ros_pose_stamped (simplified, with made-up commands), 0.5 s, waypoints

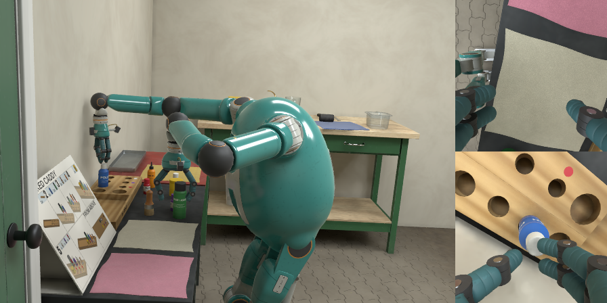R 594 -385 949, -4 6 -100, -43 90 7, 15, tips 0 -17 146, 12 14 146, -12 15 147. L 356 157 960, 1 0 -100, 100 -1 1, 69, tips 0 44 145, 12 -42 146, -12 -42 146. Base. Camera 548 1706 1461, -22 -95 -22, -98 21 5
right_pose: {position: {x: 0.5940, y: -0.3854, z: 0.9493}, orientation: {x: 0.221, y: -0.975, z: -0.032, w: 0.012}}
right_gripper: {position: 0.0145}
right_thumb: {thumb_x: 0.0000, thumb_y: -0.0173, thumb_z: 0.1459}
right_index: {index_x: 0.0115, index_y: 0.0141, index_z: 0.1464}
right_middle: {middle_x: -0.0115, middle_y: 0.0146, middle_z: 0.1469}
left_pose: {position: {x: 0.3555, y: 0.1568, z: 0.9597}, orientation: {x: 0.709, y: 0.705, z: 0.001, w: 0.003}}
left_gripper: {position: 0.0689}
left_thumb: {thumb_x: 0.0000, thumb_y: 0.0436, thumb_z: 0.1449}
left_index: {index_x: 0.0115, index_y: -0.0424, index_z: 0.1464}
left_middle: {middle_x: -0.0115, middle_y: -0.0424, middle_z: 0.1464}
base: {forward: 0.0000, left: 0.0000, turn_left: 0.000}

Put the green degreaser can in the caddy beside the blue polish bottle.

right_pose: {position: {x: 0.5480, y: -0.3357, z: 0.9696}, orientation: {x: 0.241, y: -0.970, z: -0.024, w: 0.013}}
right_gripper: {position: 0.0600}
right_thumb: {thumb_x: 0.0000, thumb_y: -0.0390, thumb_z: 0.1458}
right_index: {index_x: 0.0115, index_y: 0.0382, index_z: 0.1467}
right_middle: {middle_x: -0.0115, middle_y: 0.0382, middle_z: 0.1467}
left_pose: {position: {x: 0.3554, y: 0.1569, z: 0.9595}, orientation: {x: 0.709, y: 0.705, z: 0.001, w: 0.003}}
left_gripper: {position: 0.0696}
left_thumb: {thumb_x: 0.0000, thumb_y: 0.0444, thumb_z: 0.1456}
left_index: {index_x: 0.0115, index_y: -0.0429, index_z: 0.1462}
left_middle: {middle_x: -0.0115, middle_y: -0.0429, middle_z: 0.1462}
